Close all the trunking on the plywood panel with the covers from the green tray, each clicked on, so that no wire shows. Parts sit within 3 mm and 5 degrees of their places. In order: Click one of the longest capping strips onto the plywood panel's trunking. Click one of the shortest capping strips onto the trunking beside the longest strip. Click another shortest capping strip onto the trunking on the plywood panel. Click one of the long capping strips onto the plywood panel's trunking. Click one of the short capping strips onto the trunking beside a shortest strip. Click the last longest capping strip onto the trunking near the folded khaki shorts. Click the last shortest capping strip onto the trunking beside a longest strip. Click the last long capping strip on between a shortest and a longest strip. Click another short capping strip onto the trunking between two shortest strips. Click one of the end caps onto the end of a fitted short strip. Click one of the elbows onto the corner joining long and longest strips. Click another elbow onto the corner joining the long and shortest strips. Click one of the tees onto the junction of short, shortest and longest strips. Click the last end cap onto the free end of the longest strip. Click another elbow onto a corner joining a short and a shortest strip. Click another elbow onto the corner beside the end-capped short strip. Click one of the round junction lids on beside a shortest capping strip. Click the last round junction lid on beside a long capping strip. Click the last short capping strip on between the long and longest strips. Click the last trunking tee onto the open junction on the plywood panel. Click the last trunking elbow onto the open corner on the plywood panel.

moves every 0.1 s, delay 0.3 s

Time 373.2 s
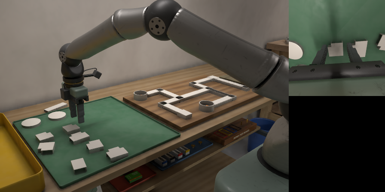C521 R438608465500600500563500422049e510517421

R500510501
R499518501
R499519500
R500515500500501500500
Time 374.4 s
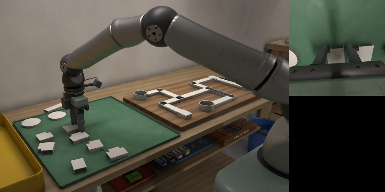C521 R438616465500600500562500422034e508521422

hold
R500488501500500500504
R503476503500501500500
R515469512500505500500
R527471521500509500500
R535477528500512500500
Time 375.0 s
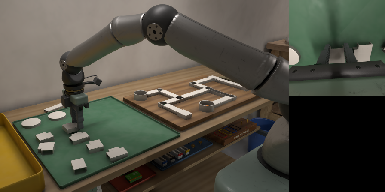C521 R439611466500600500562500421034e510518421

R539486532500514499500
R541493533500515499500
R541497533500515500500
R541499533500514500500
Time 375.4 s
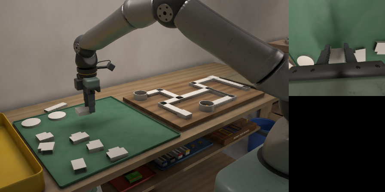C521 R453601477500600500547500412034e517508424

R541500534500514500500
R542500533500515500500
R542500533500515500500
R541500534500514499500
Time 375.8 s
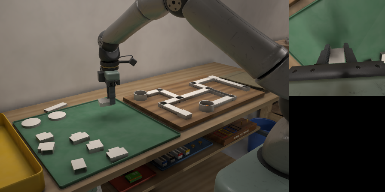C521 R471600492500600500527500404034e524503430

R541500533500514499500
R541500533500515500500
R541500534500515500500
R541500534500514500500
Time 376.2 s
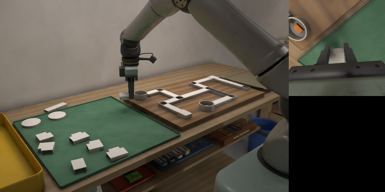C521 R489600507501600500505500400034e530501437

R541500533501514500500
R542500533501515500500
R541500533500515500500
R541500533500514500500
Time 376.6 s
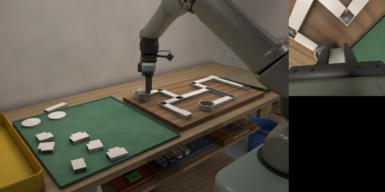C521 R507600522500600500482500402034e535503445

R541500533500514500500
R541500533500515500500
R541500534500515500500
R541500534501514500500
